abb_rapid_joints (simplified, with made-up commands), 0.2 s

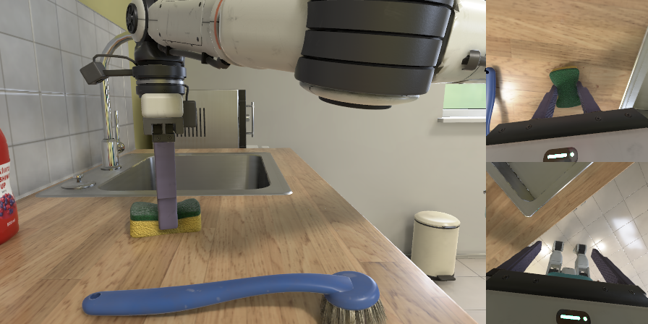R joints 126 0 -90 78 -55 97 -100, 366 68 1104, 0 0 -100, 0 -100 0, 128. L joints 84 75 -72 84 -93 102 -112, 443 512 931, 0 0 -100, 86 -50 0, 48. Torso joints 309. Camera 50 750 1085, 70 -70 -18, -71 -71 -1
T_ROB_R: MoveAbsJ [126.0,0.1,-90.2,78.5,-54.6,96.6,-99.6], v10, fine, tool0;
T_ROB_R: g_MoveTo 128.0;
T_ROB_L: MoveAbsJ [83.7,74.7,-71.8,83.8,-93.1,101.9,-111.8], v10, fine, tool0;
T_ROB_L: g_MoveTo 47.8;
Set_torso [309.4];

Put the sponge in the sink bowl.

T_ROB_R: MoveAbsJ [126.0,0.0,-90.2,78.2,-54.6,96.7,-99.7], v10, fine, tool0;
T_ROB_L: MoveAbsJ [82.7,76.5,-71.7,90.2,-91.8,101.4,-107.0], v150, fine, tool0;
T_ROB_L: g_MoveTo 46.1;
